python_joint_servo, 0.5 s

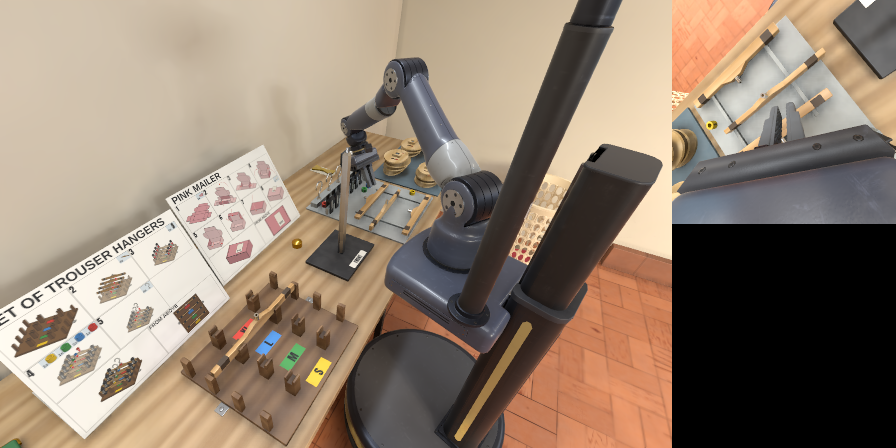R joints 18 63 62 -11 82 -6, 495 -181 138, -48 -4 -88, 10 99 -10, 10. Torso joints 544. Base. Camera -173 708 776, 55 -58 -60, -71 -71 4
arm.servo_j([0.310, 1.096, 1.087, -0.183, 1.428, -0.112])
arm.gripper.move(0.010)
torso.move(0.544)
base.move(0.000, 0.000, 0.000)

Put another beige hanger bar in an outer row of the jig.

arm.servo_j([0.437, 0.988, 1.312, -0.051, 1.126, 0.297])
arm.gripper.move(0.018)
